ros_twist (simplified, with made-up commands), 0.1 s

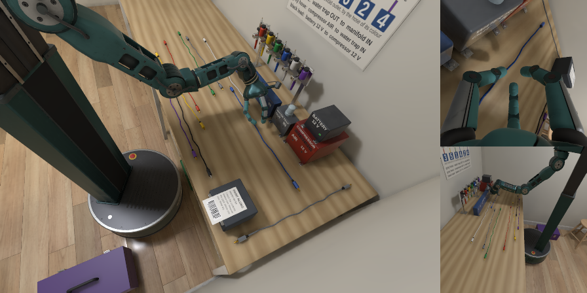R 614 136 817, 33 -69 -64, -64 -66 38, 29, tips 0 -23 152, 20 12 153, -20 11 153. Base. Camera 441 -419 1432, 3 55 -84, 99 9 9

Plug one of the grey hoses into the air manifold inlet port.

twist: {linear: {x: 0.014, y: -0.058, z: -0.064}, angular: {x: 0.00, y: 0.00, z: 0.00}}
gripper: {position: 0.030}
thumb: {thumb_x: 0.000, thumb_y: 0.000, thumb_z: 0.000}
index: {index_x: 0.000, index_y: 0.000, index_z: 0.000}
middle: {middle_x: 0.000, middle_y: 0.000, middle_z: 0.000}
cmd_vel: {linear: {x: 0.000, y: 0.000}, angular: {z: 0.00}}
